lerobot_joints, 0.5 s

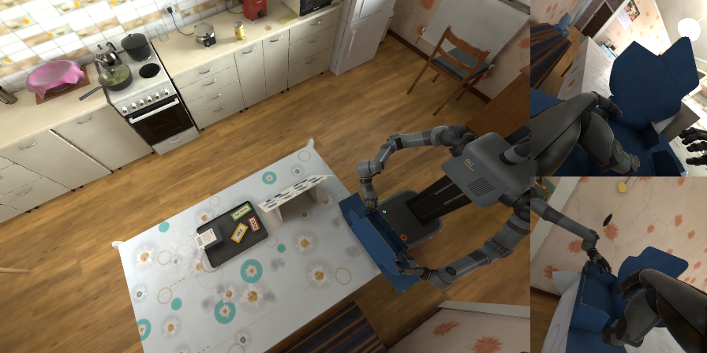R joints 14 38 -7 112 87 -70 -44, 537 -139 130, 13 40 -91, 29 86 41, 62, tips 16 8 123, 27 86 125, 6 87 124, -16 87 121. L joints -1 23 -1 101 92 -51 22, 553 148 75, 2 -99 -12, -99 -3 12, 50, tips 21 -1 123, 28 -90 125, 6 -44 75, -13 -40 67. Torso joints 595. Base. Camera 1182 34 1403, -13 -43 -89, -90 42 -7
{"right_j1.pos": 14.2, "right_j2.pos": 37.9, "right_j3.pos": -7.3, "right_j4.pos": 111.8, "right_j5.pos": 86.9, "right_j6.pos": -70.0, "right_j7.pos": -43.7, "right_grip.pos": 65, "right_thumb_x.pos": 16.4, "right_thumb_y.pos": 7.8, "right_thumb_z.pos": 123.3, "right_index_x.pos": 27.2, "right_index_y.pos": 86.2, "right_index_z.pos": 124.7, "right_middle_x.pos": 5.6, "right_middle_y.pos": 86.5, "right_middle_z.pos": 124.4, "right_ring_x.pos": -16.1, "right_ring_y.pos": 86.6, "right_ring_z.pos": 120.9, "left_j1.pos": -0.7, "left_j2.pos": 22.7, "left_j3.pos": -0.6, "left_j4.pos": 101.2, "left_j5.pos": 92.1, "left_j6.pos": -50.6, "left_j7.pos": 22.2, "left_grip.pos": 52, "left_thumb_x.pos": 21.1, "left_thumb_y.pos": -0.7, "left_thumb_z.pos": 122.7, "left_index_x.pos": 27.5, "left_index_y.pos": -90.2, "left_index_z.pos": 125.1, "left_middle_x.pos": 5.6, "left_middle_y.pos": -44.0, "left_middle_z.pos": 75.3, "left_ring_x.pos": -13.1, "left_ring_y.pos": -40.4, "left_ring_z.pos": 67.0, "t1.pos": 595.1, "forward.pos": 0.0, "left.pos": 0.0, "turn_left.pos": 0.0}

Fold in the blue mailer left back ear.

{"right_j1.pos": 14.9, "right_j2.pos": 37.8, "right_j3.pos": -7.6, "right_j4.pos": 110.8, "right_j5.pos": 86.9, "right_j6.pos": -70.1, "right_j7.pos": -43.8, "right_grip.pos": 64, "right_thumb_x.pos": 16.5, "right_thumb_y.pos": 7.4, "right_thumb_z.pos": 123.4, "right_index_x.pos": 27.2, "right_index_y.pos": 85.6, "right_index_z.pos": 124.8, "right_middle_x.pos": 5.6, "right_middle_y.pos": 87.2, "right_middle_z.pos": 124.3, "right_ring_x.pos": -16.6, "right_ring_y.pos": 86.6, "right_ring_z.pos": 120.9, "left_j1.pos": -0.1, "left_j2.pos": 21.6, "left_j3.pos": -0.9, "left_j4.pos": 98.4, "left_j5.pos": 92.5, "left_j6.pos": -50.3, "left_j7.pos": 20.7, "left_grip.pos": 35, "left_thumb_x.pos": 4.9, "left_thumb_y.pos": -12.3, "left_thumb_z.pos": 121.7, "left_index_x.pos": 28.5, "left_index_y.pos": -99.2, "left_index_z.pos": 123.1, "left_middle_x.pos": 5.6, "left_middle_y.pos": -41.1, "left_middle_z.pos": 72.3, "left_ring_x.pos": -13.1, "left_ring_y.pos": -40.4, "left_ring_z.pos": 67.1, "t1.pos": 593.9, "forward.pos": 0.0, "left.pos": 0.0, "turn_left.pos": 0.0}
